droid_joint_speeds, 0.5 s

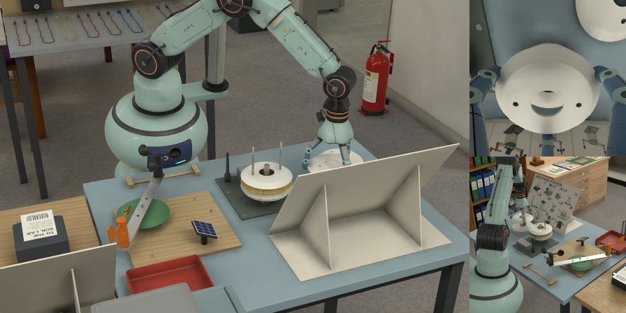R joints -39 40 84 -8 49 -17, 429 362 83, 0 0 -100, 50 87 0, 131, tips 0 -74 147, 63 36 147, -63 36 147. Torso joints 260. Base. Camera 1753 -447 979, -81 32 -49, 37 93 0

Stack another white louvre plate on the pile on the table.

[0.01, 0.14, -0.03, -0.01, -0.11, 0.01, 0.19, 0.000, 0.000, 0.000, 0.001, -0.002, -0.001, -0.002, 0.002, 0.000, 0.000, 0.000, 0.000, 0.000]
